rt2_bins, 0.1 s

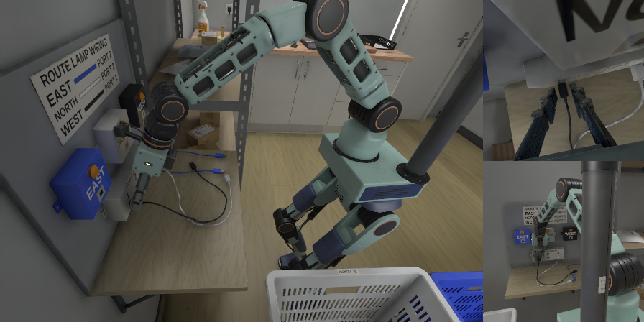R 709 122 948, 37 3 -93, -9 -99 -7, 30. Base. Camera 548 580 1426, -17 -76 -62, -98 16 7

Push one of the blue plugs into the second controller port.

0 127 128 130 128 128 128 199 128 128 128
